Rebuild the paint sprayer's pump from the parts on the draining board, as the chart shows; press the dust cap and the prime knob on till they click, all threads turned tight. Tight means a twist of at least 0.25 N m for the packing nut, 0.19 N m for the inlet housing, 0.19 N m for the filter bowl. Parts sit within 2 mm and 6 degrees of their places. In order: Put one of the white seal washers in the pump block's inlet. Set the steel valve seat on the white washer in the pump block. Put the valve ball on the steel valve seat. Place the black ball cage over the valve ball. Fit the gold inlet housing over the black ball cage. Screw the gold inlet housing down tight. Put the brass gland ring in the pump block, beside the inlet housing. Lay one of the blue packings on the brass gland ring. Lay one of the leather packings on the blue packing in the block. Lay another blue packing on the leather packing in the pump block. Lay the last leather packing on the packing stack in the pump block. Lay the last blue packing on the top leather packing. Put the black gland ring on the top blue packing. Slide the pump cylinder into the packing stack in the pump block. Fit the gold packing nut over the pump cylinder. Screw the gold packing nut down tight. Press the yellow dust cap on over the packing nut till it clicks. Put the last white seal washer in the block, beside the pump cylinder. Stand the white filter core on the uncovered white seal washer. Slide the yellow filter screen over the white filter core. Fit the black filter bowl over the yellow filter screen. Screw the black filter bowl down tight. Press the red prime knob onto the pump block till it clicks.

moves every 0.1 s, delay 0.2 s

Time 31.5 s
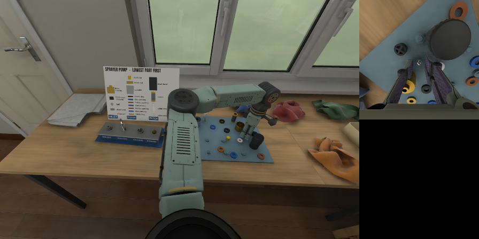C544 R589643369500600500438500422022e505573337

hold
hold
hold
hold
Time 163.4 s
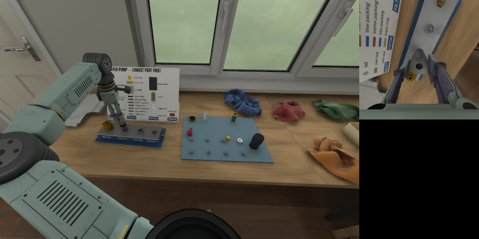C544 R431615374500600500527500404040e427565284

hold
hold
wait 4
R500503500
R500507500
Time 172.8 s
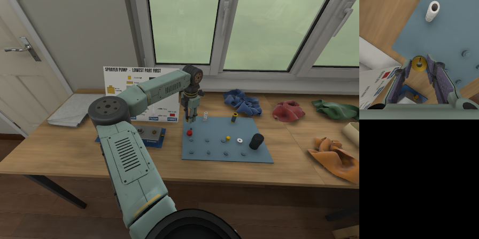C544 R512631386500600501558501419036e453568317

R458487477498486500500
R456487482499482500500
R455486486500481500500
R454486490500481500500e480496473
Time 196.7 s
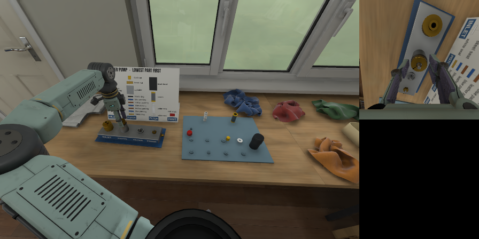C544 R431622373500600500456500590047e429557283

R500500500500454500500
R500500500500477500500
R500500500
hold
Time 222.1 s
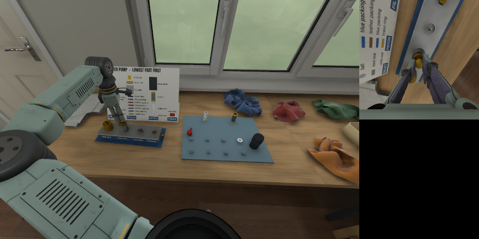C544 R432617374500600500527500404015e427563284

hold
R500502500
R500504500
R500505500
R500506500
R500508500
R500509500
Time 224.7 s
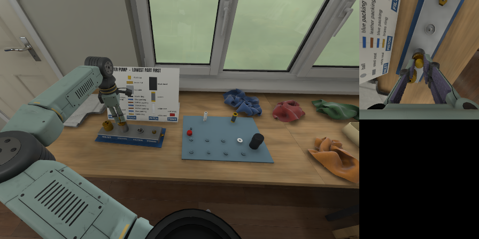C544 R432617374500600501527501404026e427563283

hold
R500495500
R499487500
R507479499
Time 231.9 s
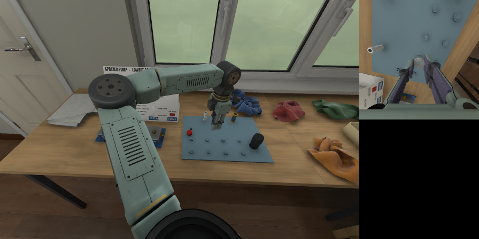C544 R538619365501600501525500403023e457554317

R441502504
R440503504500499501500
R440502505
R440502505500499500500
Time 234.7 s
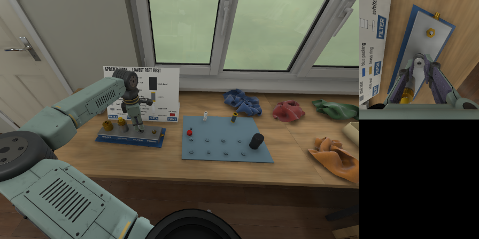C544 R453628371500600500527500404023e427564284

R499511500
R500508501
hold
R500500500
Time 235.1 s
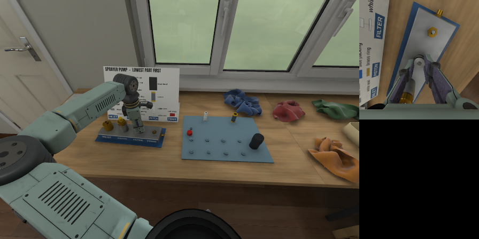C544 R453633371500600502527502404023e426567283

hold
hold
R500500500500500500511
hold
hold
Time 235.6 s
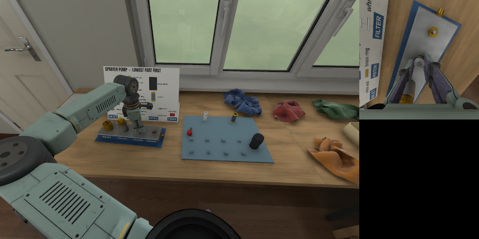C544 R452633371500600503527502404023e426567283

hold
hold
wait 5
R500491500499500500500
R502481500497500500500
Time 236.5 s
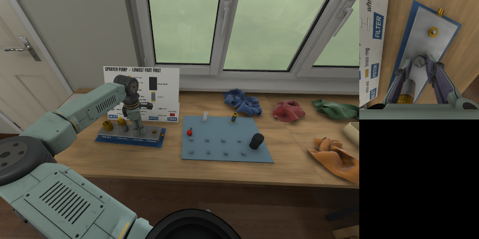C544 R452633371500600503527502404034e426567283

R511471503
R523469507499500500496
R538478513
R550490517
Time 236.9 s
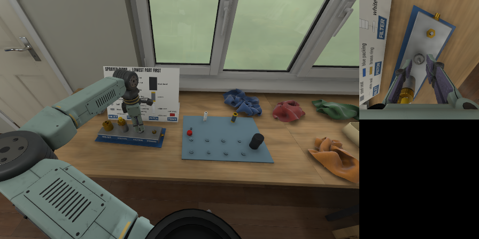C544 R455625372500600500527500404034e429562286

R557498518
R557498518
R555498518
R557498519
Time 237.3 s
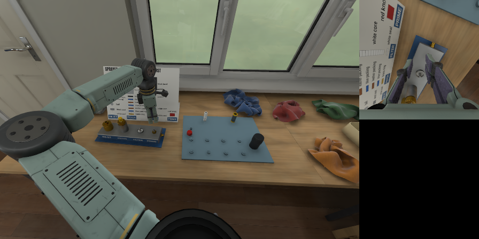C544 R475620379500600500527500404030e437559299

R557498518
R555498517
R557498518
R556498519
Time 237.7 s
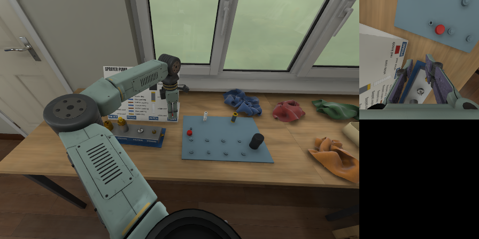C544 R499619386500600500527500404030e450559313

R556498518
R554498517
R555499518
R550502517
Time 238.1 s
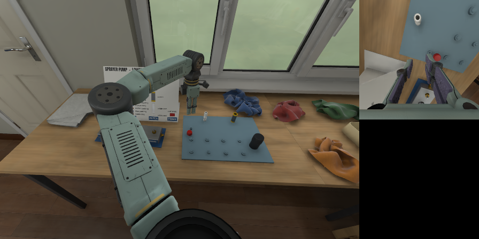C544 R522618394500600499527500404030e468559325

R536509512
R517515506
R504512502
hold
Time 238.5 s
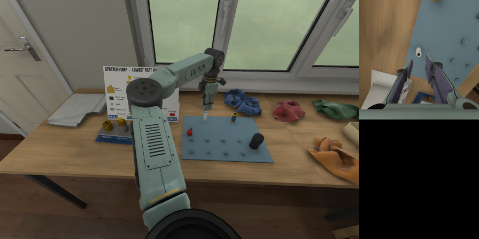C544 R539621400500600499527500404030e481562331

hold
hold
hold
hold
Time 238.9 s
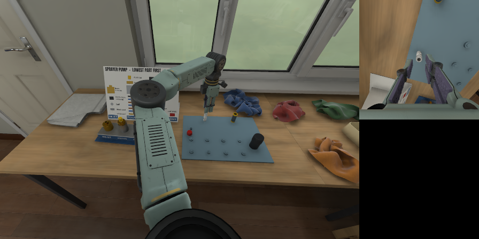C544 R540623400500600500527500404030e481563331

R500506501
R500512501
R500518501
R499518500
R499519500
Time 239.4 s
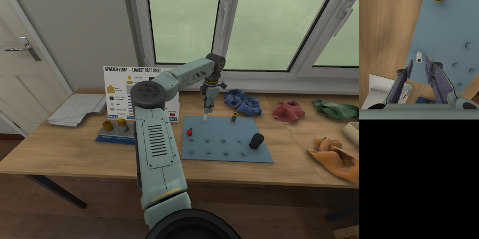C544 R540626400500600500527500404030e481565332

R500517500500500500477
R501511500
R500504500
hold
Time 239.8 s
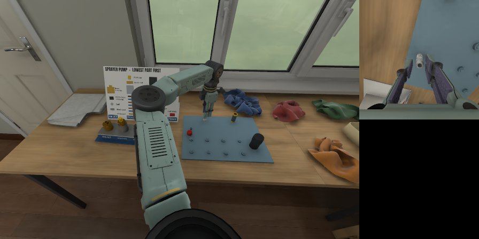C544 R540633400500600500527500404028e481568332

hold
R500501500
hold
hold
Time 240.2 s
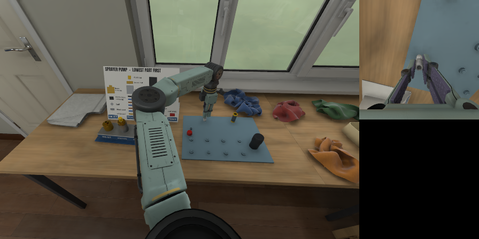C544 R540634400500600500527500404016e481568332

hold
R500494500
R499485500
R495475498
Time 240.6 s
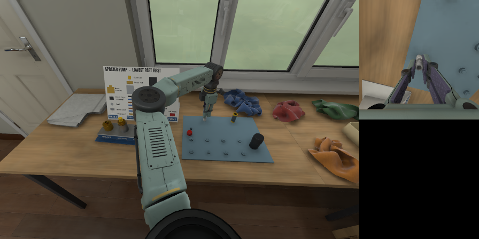C544 R540633400500600500527500404015e481568332

R488472496
R472478491
R458486487
R449491483
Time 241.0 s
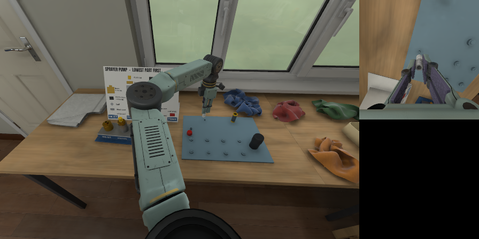C544 R534623398500600501527501404015e476562329

R448493483
R448493483
R449493483
R448494483
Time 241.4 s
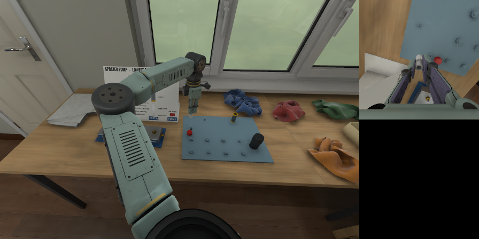C544 R516620392500600501527501404015e462560322

R447494483
R449493483
R449493483
R448493483
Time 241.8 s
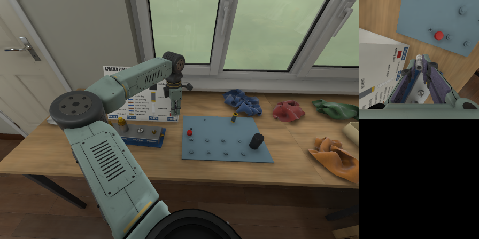C544 R492617384500600501527500404015e444558307

R448493483
R448493483
R448494483
R451497484
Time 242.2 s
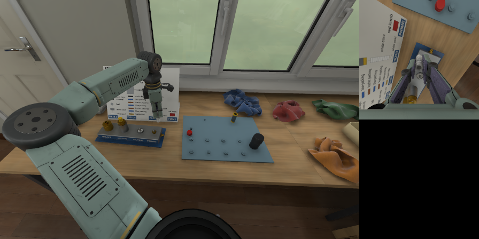C544 R471614377500600500527500404015e434557294

R456502486
R472509491
R487514496
R498511499
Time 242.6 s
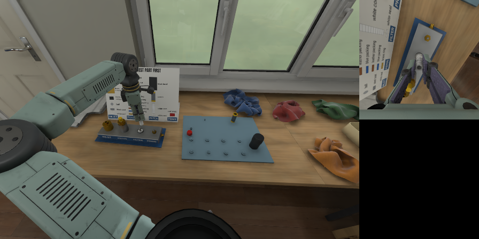C544 R453615371501600500527500404015e429558284

hold
R500501500
hold
hold
R500502501
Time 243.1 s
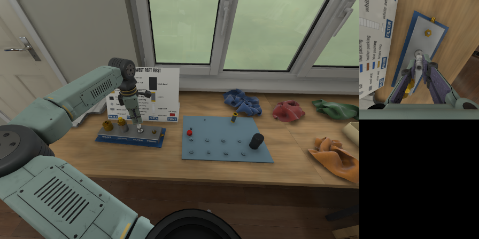C544 R453618371500600500527500404015e428559284

R500505501
R500508500
R501509500
R500510500
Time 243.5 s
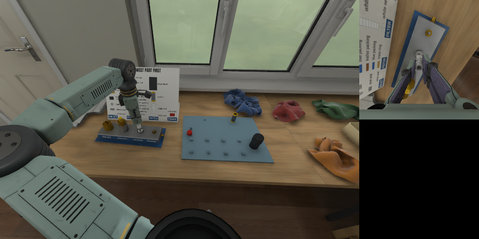C544 R453619371500600500527500404015e428560284

R500511500
R500511500
R500508500
R500504500
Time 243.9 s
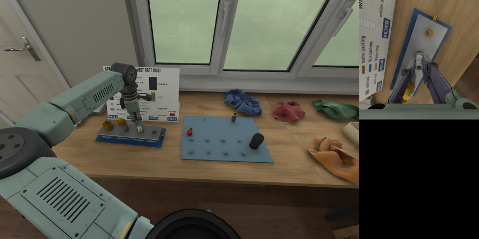C544 R453623371500600500527500404015e427562284

hold
hold
hold
hold
R500500500500500500511
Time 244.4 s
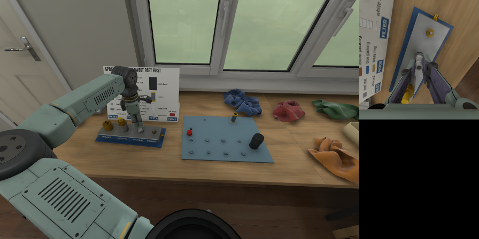C544 R453625371500600500527500404015e427563284

hold
hold
hold
hold
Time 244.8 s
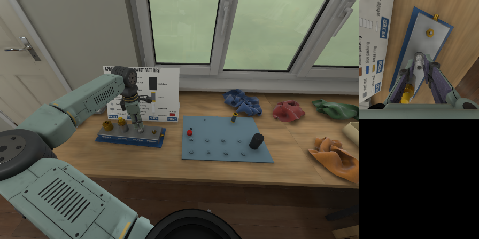C544 R453625371500600500527500404026e427563284

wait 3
R500492500
R501482500
R504470501
R510465502
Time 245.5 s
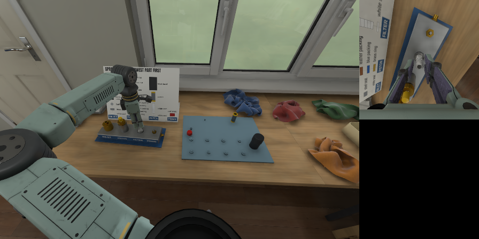C544 R453621371500600500527500404026e428561284

R527475506
R544491509500500500510
R554501511
R557503512
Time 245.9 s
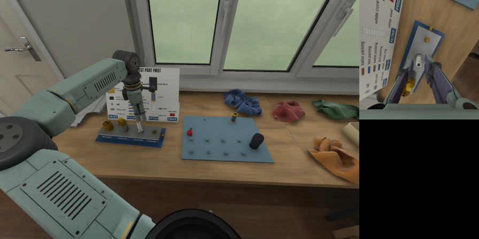C544 R463612374500600500527500404028e431556289

R555503511
R556504511
R555504511
R555503512
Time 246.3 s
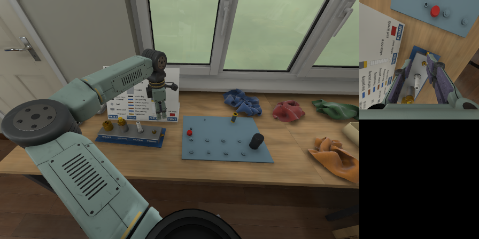C544 R486613378500600500527500404036e440555301

R555503512
R556503511
R557503511
R556503511
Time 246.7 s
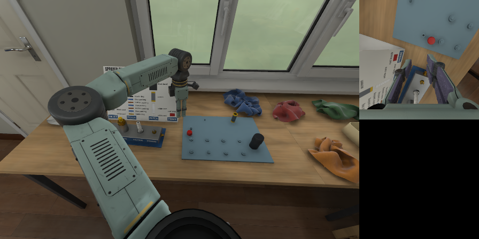C544 R509614383500600500527500404036e452555313

R554504511
R556504512
R555503512
R556503511
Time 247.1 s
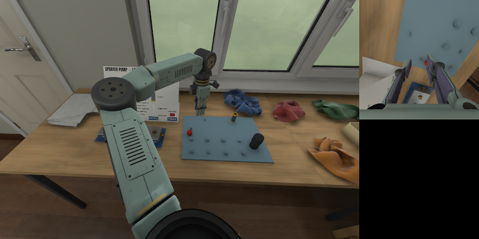C544 R532616388500600500527500404036e468556324

R555504511
R556504512
R554503512
R555503511
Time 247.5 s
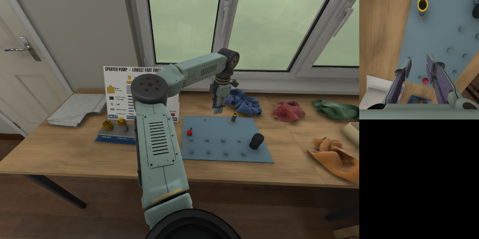C544 R555617393500600500527500404036e488559332

R553505511
R549509510
R532513507
R516516504
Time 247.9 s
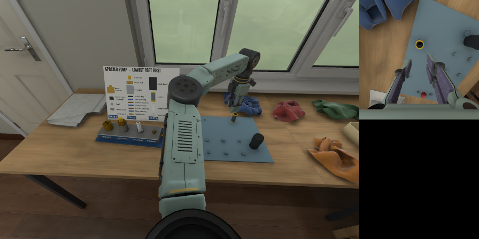C544 R574619397500600499527500404036e506562335

R503511503
R500504501
hold
R500500500
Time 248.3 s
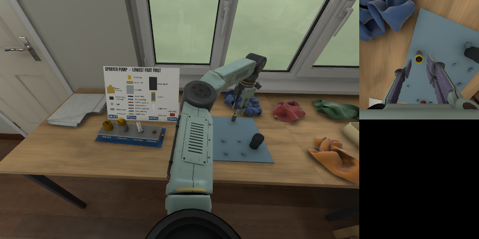C544 R581624398500600500527500404036e516565335

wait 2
R500507500
R500513500
R499519500
R499520501
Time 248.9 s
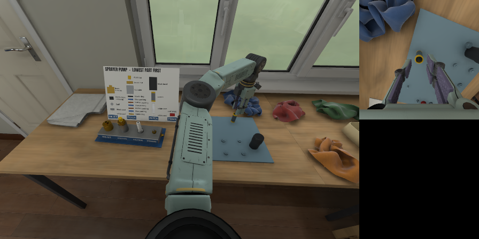C544 R581625398500600500527500404036e516567336

R500520501
R501519500500500500475
R500511500
R500505500
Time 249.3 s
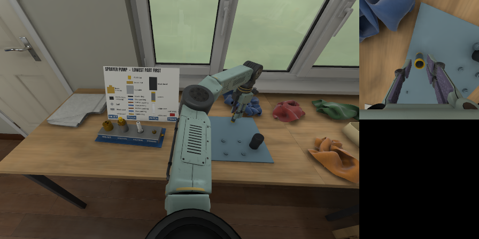C544 R581634399500600500527500404036e515571336

hold
hold
hold
hold
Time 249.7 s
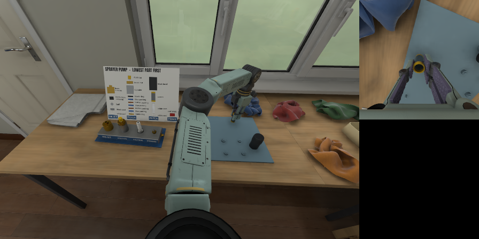C544 R581636399500600501527500404022e515571336

R500493500
R499485499
R493475499
R485471497
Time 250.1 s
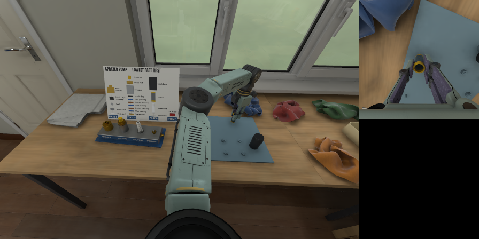C544 R581634398500600500527500404022e515570336

R468476494
R454484491
R445490489
R444490488
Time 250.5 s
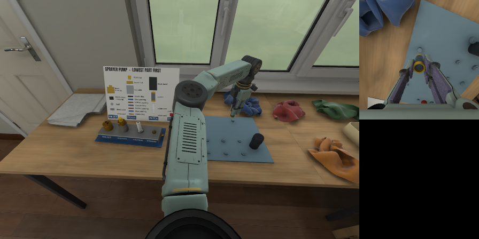C544 R572624397500600501527501404022e502563335

R444491488
R444490489
R444491489
R443491488
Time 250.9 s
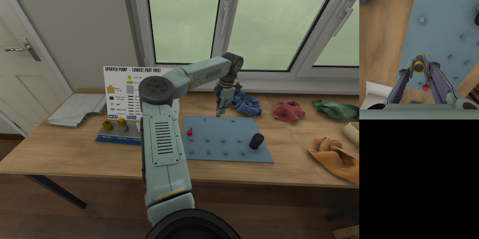C544 R550620392500600501527501404022e479559330

R443490488
R444490488
R444491489
R444491489
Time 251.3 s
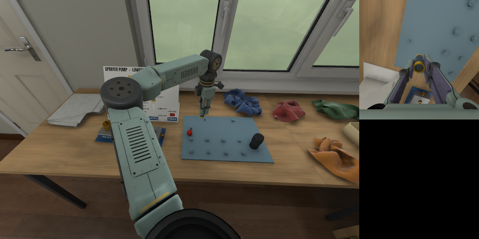C544 R527616387500600501527501404022e461556320

R444490489
R444490488
R444490488
R444491489
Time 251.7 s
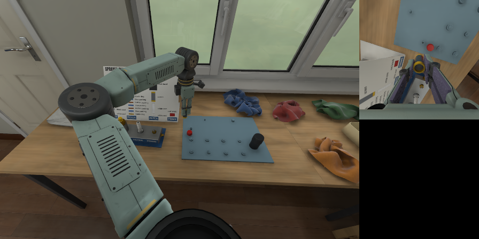C544 R504612382500600501527501404022e447554308

R445491489
R446491489
R445491488
R444491489
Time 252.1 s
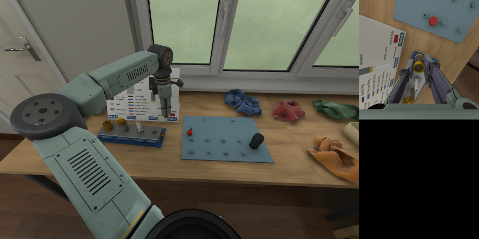C544 R481608377500600501527500404022e437554296

R447494489
R453499490
R469508494
R485515497
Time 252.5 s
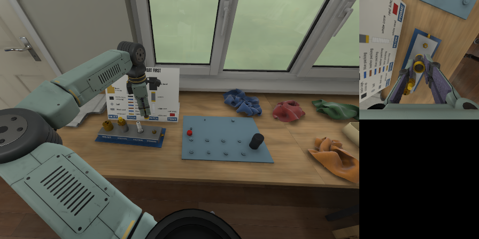C544 R459605372500600500527500404022e430554286

R497512500
R500505500
hold
hold
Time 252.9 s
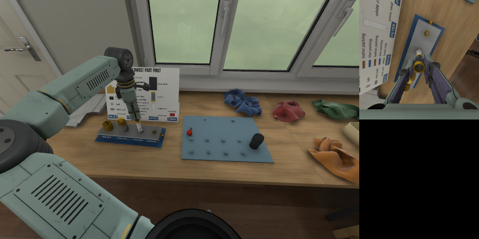C544 R453609371500600500527500404022e429556284

R500500500
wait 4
R500503500
R499505500
R499505500
hold
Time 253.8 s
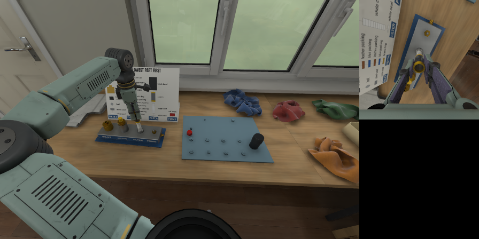C544 R453610371500600500527500404022e429557284

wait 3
R500502500
R500505500
R500507500
R500506500
